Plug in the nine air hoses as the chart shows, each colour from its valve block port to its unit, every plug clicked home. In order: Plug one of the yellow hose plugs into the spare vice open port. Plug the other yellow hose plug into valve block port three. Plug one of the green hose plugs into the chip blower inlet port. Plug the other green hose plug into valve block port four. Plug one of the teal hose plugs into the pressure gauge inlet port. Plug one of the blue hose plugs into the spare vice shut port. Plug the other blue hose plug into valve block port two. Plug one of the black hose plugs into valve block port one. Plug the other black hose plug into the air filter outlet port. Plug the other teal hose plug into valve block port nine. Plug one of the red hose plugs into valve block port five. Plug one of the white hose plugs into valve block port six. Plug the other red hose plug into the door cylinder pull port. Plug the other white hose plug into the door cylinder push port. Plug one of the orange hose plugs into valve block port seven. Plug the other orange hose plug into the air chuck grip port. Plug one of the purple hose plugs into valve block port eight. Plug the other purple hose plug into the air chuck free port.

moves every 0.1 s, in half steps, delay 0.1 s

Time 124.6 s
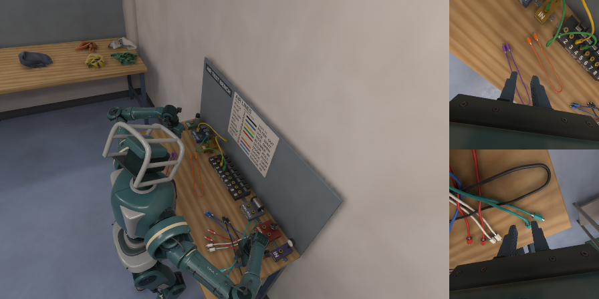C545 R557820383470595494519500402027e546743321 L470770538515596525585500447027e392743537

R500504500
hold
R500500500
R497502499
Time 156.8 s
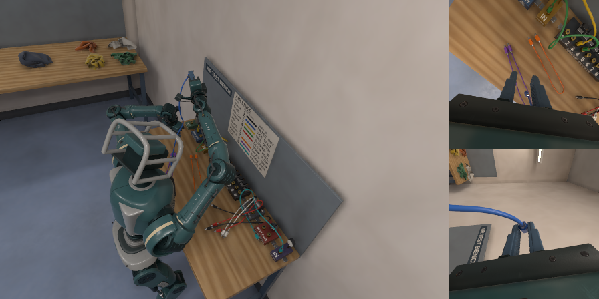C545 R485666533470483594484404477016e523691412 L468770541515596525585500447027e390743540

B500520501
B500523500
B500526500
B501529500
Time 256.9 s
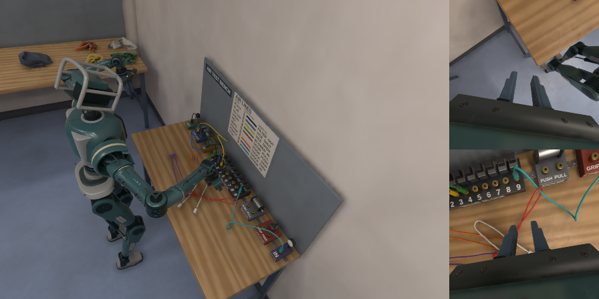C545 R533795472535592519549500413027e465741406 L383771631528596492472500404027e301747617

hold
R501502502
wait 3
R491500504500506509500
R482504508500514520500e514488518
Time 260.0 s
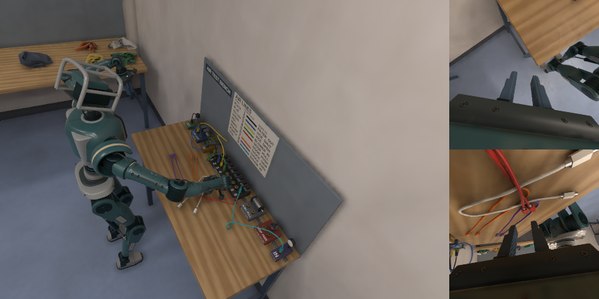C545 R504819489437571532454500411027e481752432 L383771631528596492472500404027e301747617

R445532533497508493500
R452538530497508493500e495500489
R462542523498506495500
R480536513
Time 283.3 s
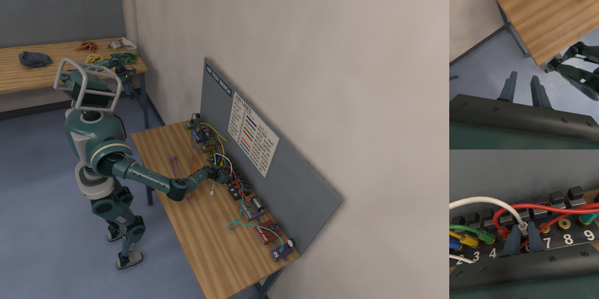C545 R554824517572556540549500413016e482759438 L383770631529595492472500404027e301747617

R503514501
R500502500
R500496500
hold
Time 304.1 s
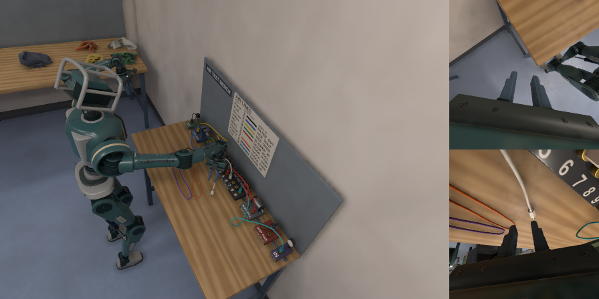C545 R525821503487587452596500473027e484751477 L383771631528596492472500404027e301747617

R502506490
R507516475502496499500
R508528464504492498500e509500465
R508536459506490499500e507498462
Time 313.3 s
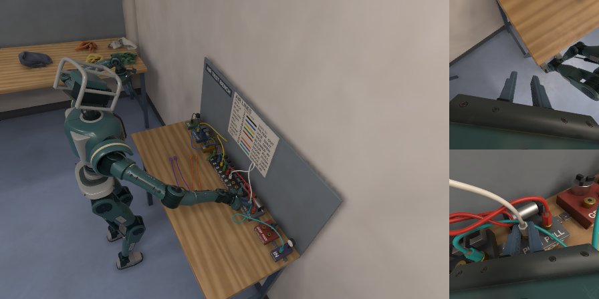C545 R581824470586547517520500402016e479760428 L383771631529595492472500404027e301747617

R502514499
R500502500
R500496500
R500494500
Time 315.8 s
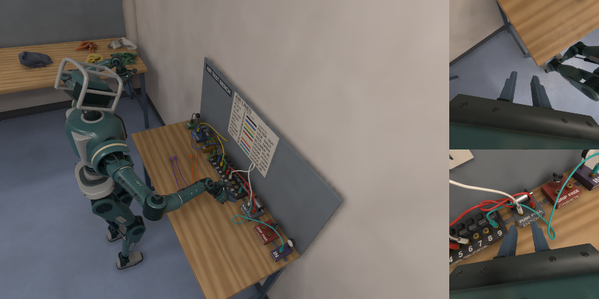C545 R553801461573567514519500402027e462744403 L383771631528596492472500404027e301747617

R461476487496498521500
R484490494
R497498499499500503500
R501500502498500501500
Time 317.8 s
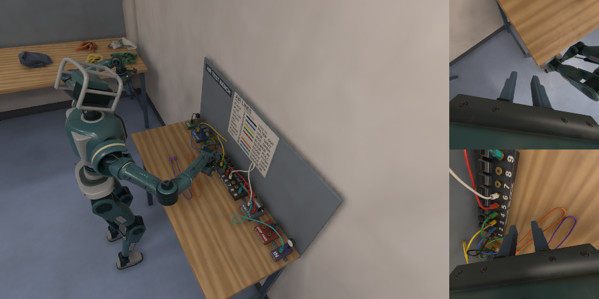C545 R522795498517595528448533421027e475738419 L383771631528596492472500404027e301747617

R461532579523532531500
R462534578523534531500
R464538577525534531500
R466540576525532531500
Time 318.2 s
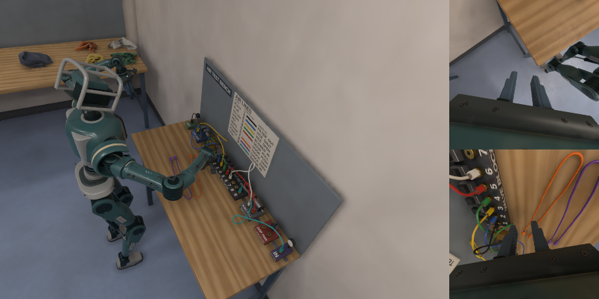C545 R514802515503591542423528443027e479740427 L383771631528596492472500404027e301747618

R465540575525532533500
R469540573524532533500
R472542569523532531500e509532531
R474544569525532531500e507536532
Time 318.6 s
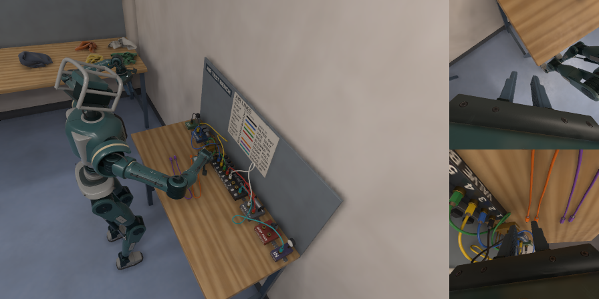C545 R507811532494581558406515468027e482748433 L383771631528596492472500404027e301747618

R477542561519526524500
R483536549511516515500
R490524533505508507500
R495510513
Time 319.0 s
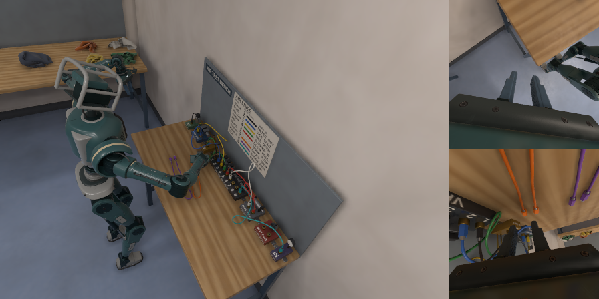C545 R502820545492571569401501487027e484755441 L383771631528596492472500404027e301747617

R498502501
hold
hold
R497510523
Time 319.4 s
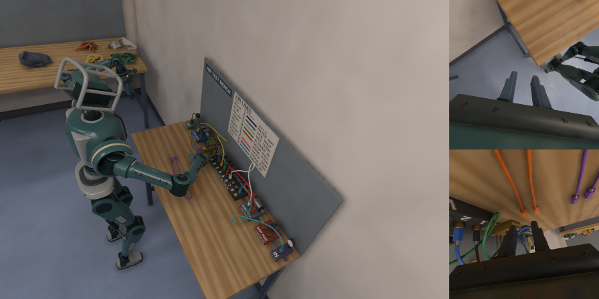C545 R501821547492571570401500489027e484755442 L383771631528596492472500404027e301747617

R494522546
R494532560
R494536562
R494542551
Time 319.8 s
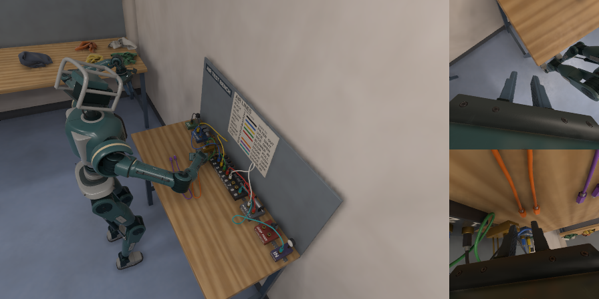C545 R501825555492571570401500489027e485758450 L383771631528596492472500404027e301747617

R497544537
R498540521
R499532507e497514517
R500524500
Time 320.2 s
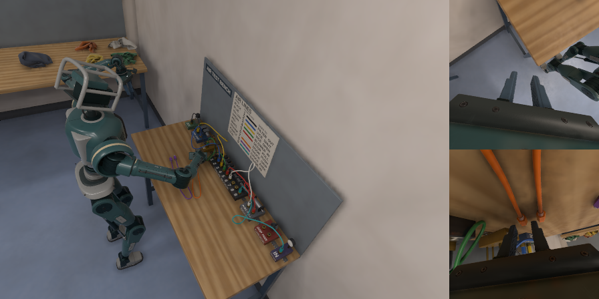C545 R500834563492571570401500488027e484765460 L383771631528596492472500404027e301747617

R500516500
R500510500
hold
hold
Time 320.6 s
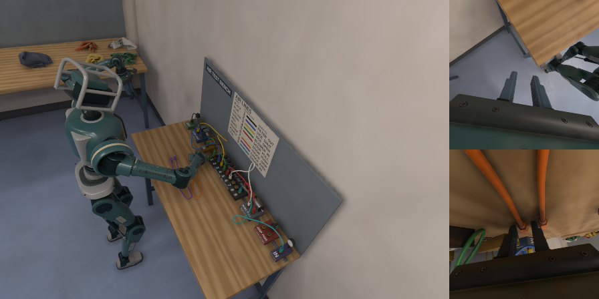C545 R500837563493571570401501489027e483766461 L383770631528596492472500404027e301747617

R500508500498500501473
hold
hold
R493508499
hold
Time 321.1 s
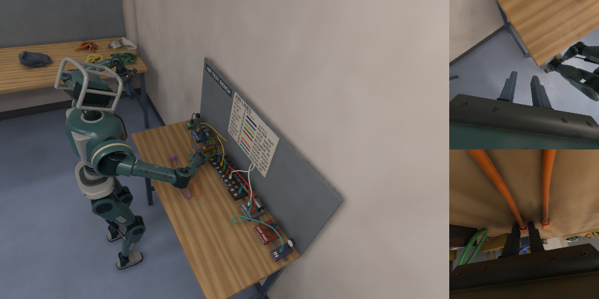C545 R501837563493571570401501489016e484766461 L383771631528596492472500404027e301747617

hold
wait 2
R495484498
R498458495496496500500
R501432482492488488500
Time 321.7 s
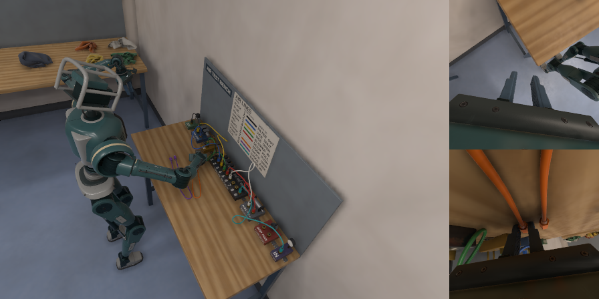C545 R500836563492571570401500489016e484765460 L383771631528596492472500404027e301747617

R494426468488478477500
R494430461484472470500
R495436459484468468500
R499442454483468466500e502438475
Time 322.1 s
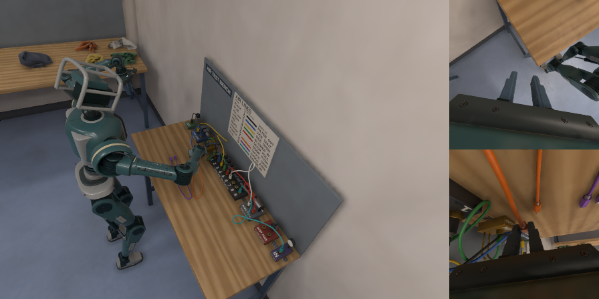C545 R499821558494577563404514475016e486752455 L383771631528596492472500404027e301747617

R501444449483468466500e498442470
R504448446483468466500e495450469
R509454441482468469500e492458462
R514456439482468469500e489460461
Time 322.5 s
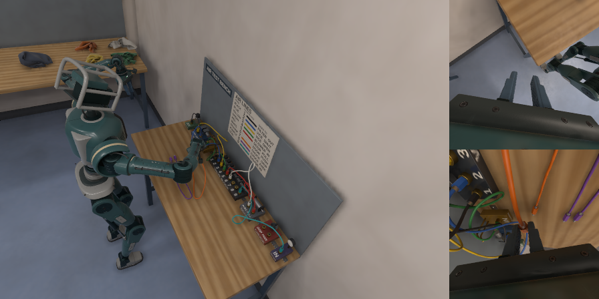C545 R499809547501585552419532450016e486740448 L383771631528596492472500404027e301747617

R517462435481468467500
R524466435483468466500
R530472434484468468500
R535478432483468466500
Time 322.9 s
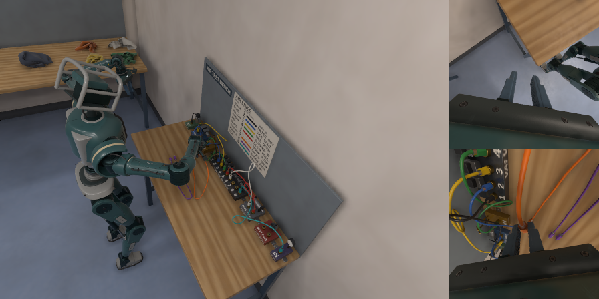C545 R503800533512590542443541429016e483733439 L383771631528596492472500404027e301747618

R539484435483468466500e482488455
R544488437481468467500e483488462
R547490438481470467500
R552496440484470468500
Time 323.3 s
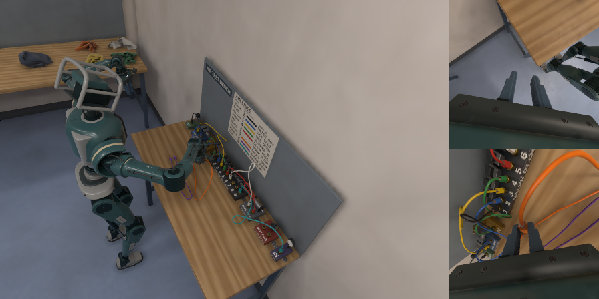C545 R511797519525590535473541413016e479730429 L383770631528596492472500404027e301747617

R556500444484468468500
R561504451483468466500
R563508459483470466500
R568514466483470466500e495508489
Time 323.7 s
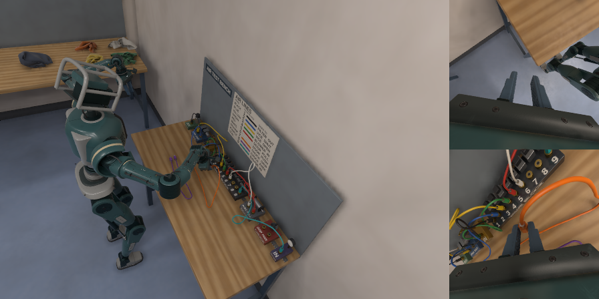C545 R523796507540586531504532406016e476732421 L383771631528596492472500404027e301747617

R570518475483468466500e499502498
R571522488483468466500e505510507
R571524501484470468500e514526518
R572532514487472471500e519526529
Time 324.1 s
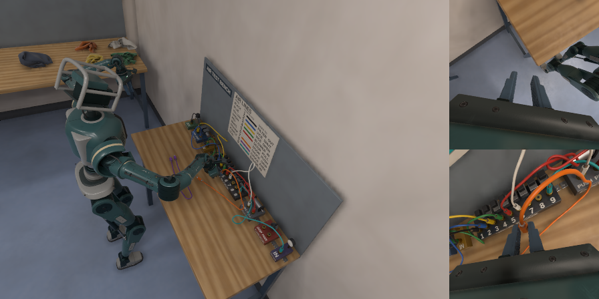C545 R538800501553579531533515407016e476734421 L383771631528596492472500404027e301748618

R571536521489476476500
R559534524494486485500
R545524524
R524514515
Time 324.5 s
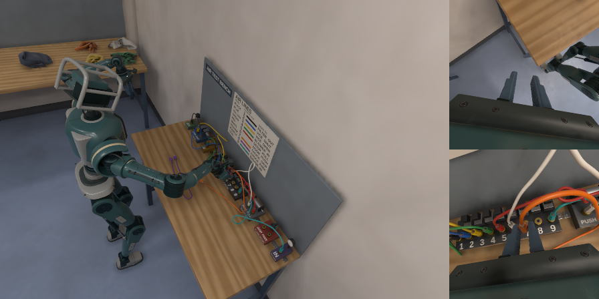C545 R553807504561572534549500413016e480739429 L383771631528596492472500404027e301747617

hold
hold
R500500500
hold
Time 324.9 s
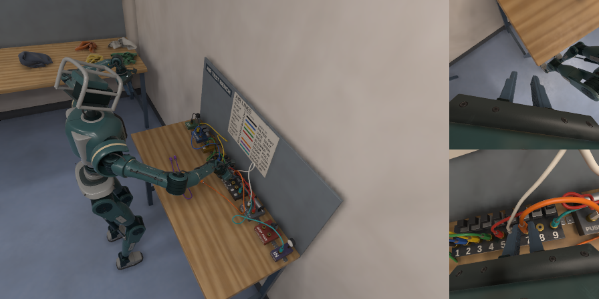C545 R556809506561571535549500413016e482740432 L383771631528596492472500404027e301747617

hold
R505514507
R511530510
R511540510
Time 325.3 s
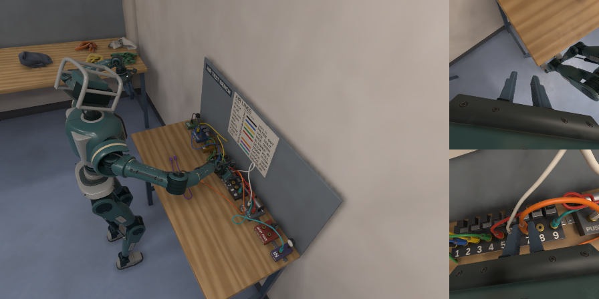C545 R556810507561571535549500413016e482740433 L383771631528596492472500404027e301747617

R510540507
R506534504e508512518
R503526501
R501512502
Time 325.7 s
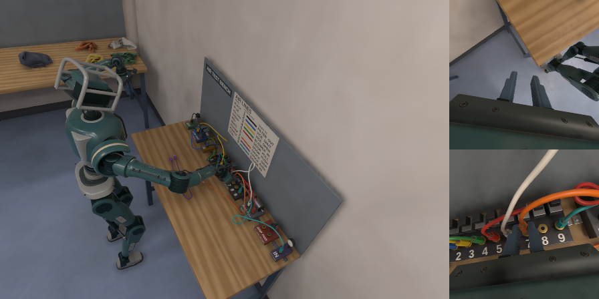C545 R559818508561571535549500413016e484744438 L383771631528596492472500404027e301747617

hold
R500500500
hold
hold
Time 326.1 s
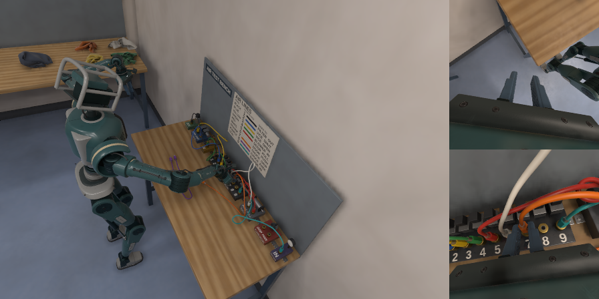C545 R559820508561571535549500413016e484745439 L383771631528596492472500404027e301747617

R499504498
R499508498
R499512498
R500512500
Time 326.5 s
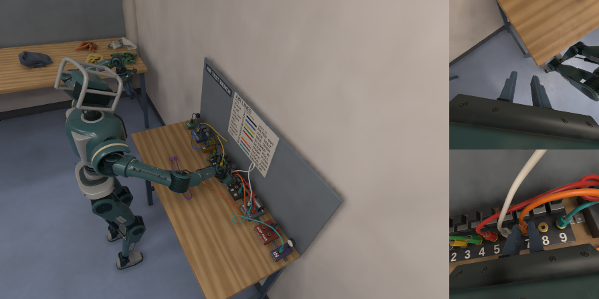C545 R559821508561571534549500413016e484746439 L383771631528596492472500404027e301747617

R500512500
R499514498
R499514498
hold
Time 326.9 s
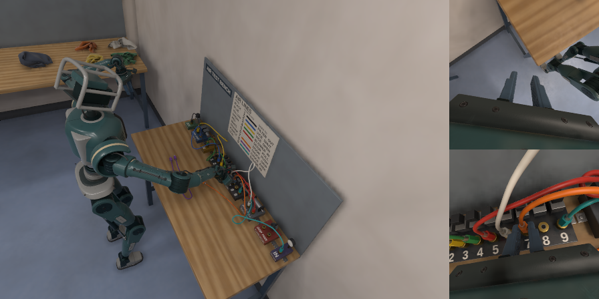C545 R559822508561571535549500413016e484747439 L383771631528596492472500404027e301747617

hold
hold
R500518500
R500528500
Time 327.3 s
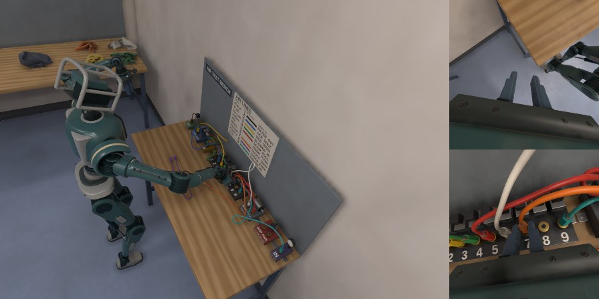C545 R559823508561571535549500413016e484747439 L383771631528596492472500404027e301747617

R502534499
R502540499
R502538499
hold
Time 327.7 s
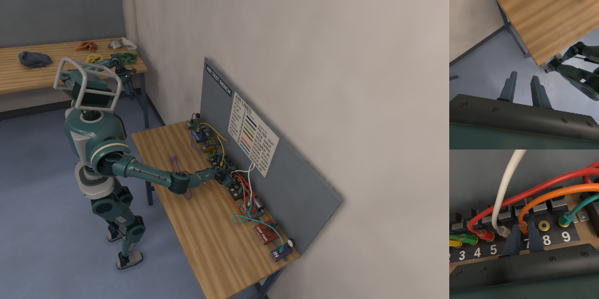C545 R559825509562570535549500413016e484749440 L383770631529595492472500404027e301747617

R501520497
R499508498
R499502498
R499500498
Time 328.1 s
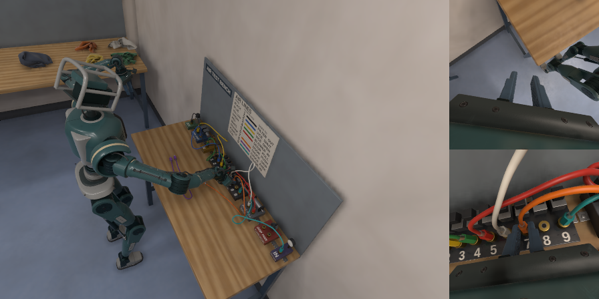C545 R559825509562570535549500413016e484749439 L383771631528596492472500404027e301747617

R499508498
R499514498
R499512498
R499508498
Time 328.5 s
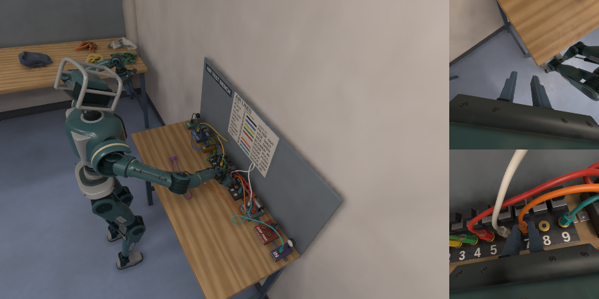C545 R559825509562571535549500413016e484749440 L383770631528596492472500404027e301747617

R499506498
hold
hold
R499506498499500503511
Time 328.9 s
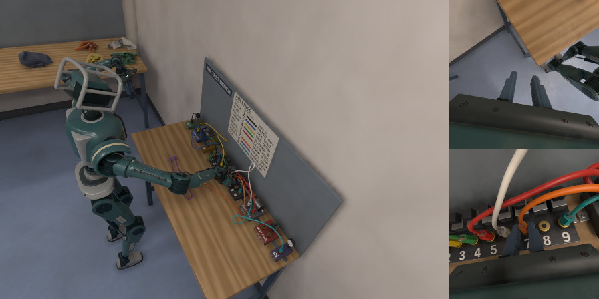C545 R559825509561571535549500413016e484749439 L383771631528596492472500404027e301747617

hold
R501500502500500500500
hold
R491490495
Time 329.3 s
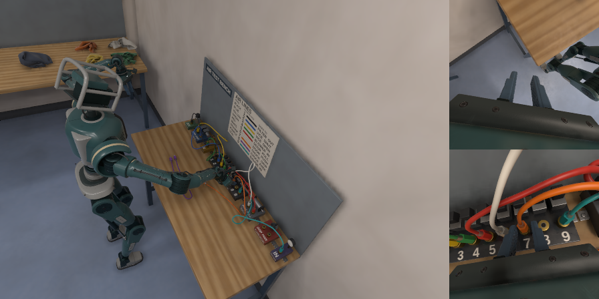C545 R559825508561571535549500413027e484749440 L383771631528596492472500404027e301747617

R476472486e494480472
R461450476e485466446
R443434466498500501500
R431428458495502509500
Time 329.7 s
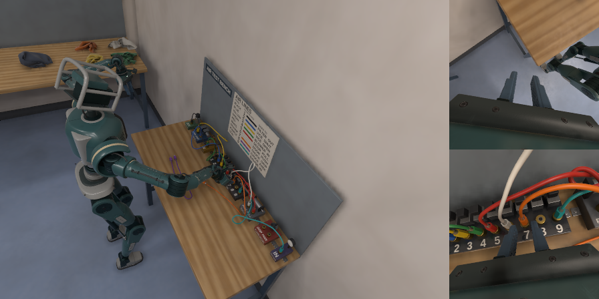C545 R552818505561571535549500413027e482745433 L383771631528596492472500404027e301747617

R425430454489500520500
R420436452483500530500
R415440452480500533500
R421448456481498532500e475474467
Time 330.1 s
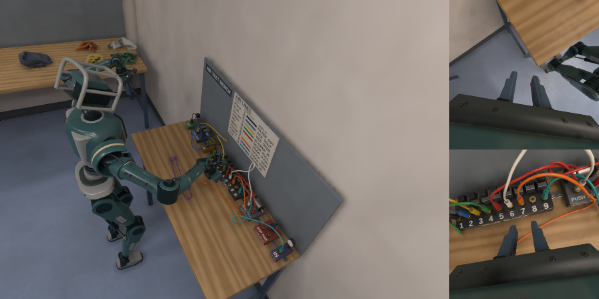C545 R536803495549583527548500412027e475737419 L383771631528596492472500404027e301747617

R436462465484498529500
R457478477487500521500
R481492491
hold
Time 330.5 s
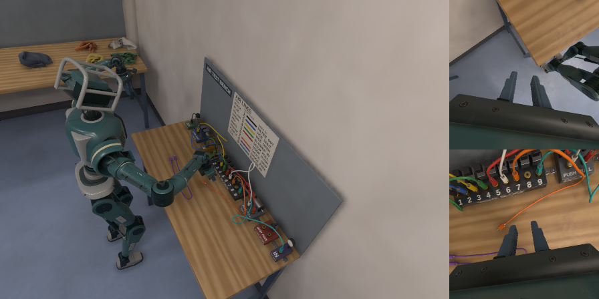C545 R524796489534592519549500413027e471733413 L383771631528596492472500404027e301747617

R500500500
hold
B500498500
B500495500
B500489500
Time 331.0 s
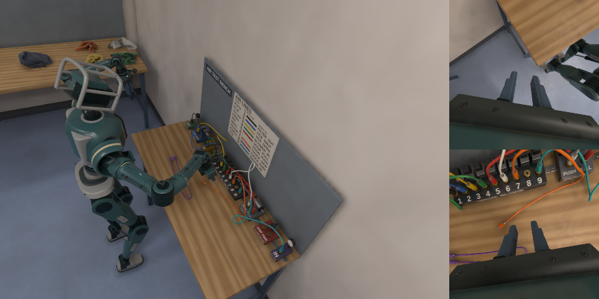C545 R524796489534592519549500413027e471733413 L383771631528596492472500404027e301747617

B499484500
B499478500
B499474500
B499470500
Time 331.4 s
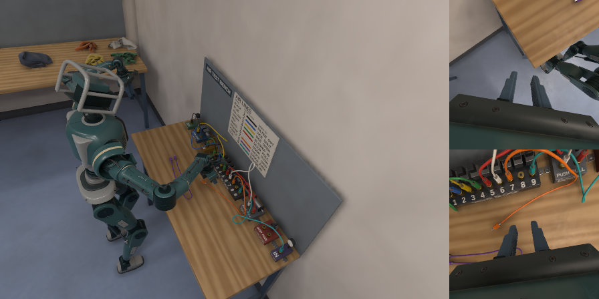C545 R527796483534592519549500413027e474733408 L386771625528596492472500404027e304747612

B499468499
B499465499
B499464500
B499464500
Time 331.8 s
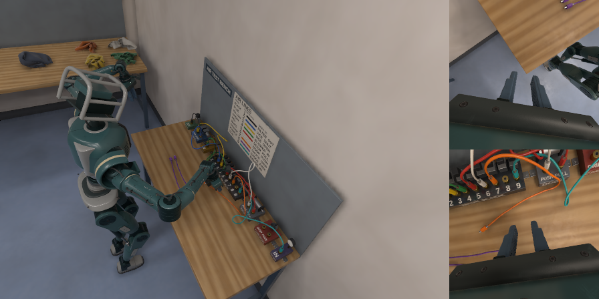C545 R534796471534592519549500413027e481733395 L393771613528596492472500404027e311747600

B499465500
B499467500
B499469500
B499472499
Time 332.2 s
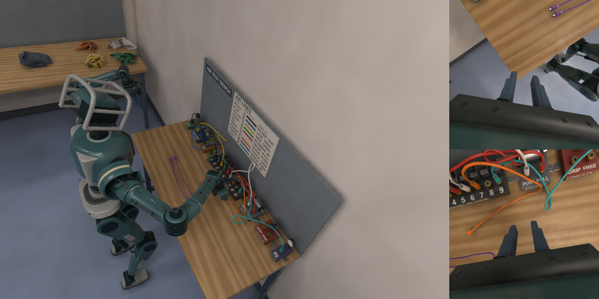C545 R541796457534592519549500413027e488733382 L401771600528596492472500404027e319747586

B499476499
B499481500
B499486500
B500491500
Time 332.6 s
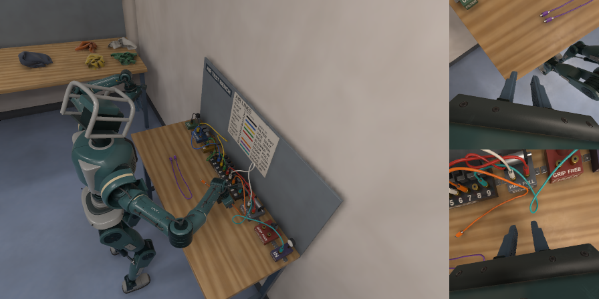C545 R546796447534592519549500413027e493733372 L407770590528596492472500404027e324747577

hold
hold
hold
hold
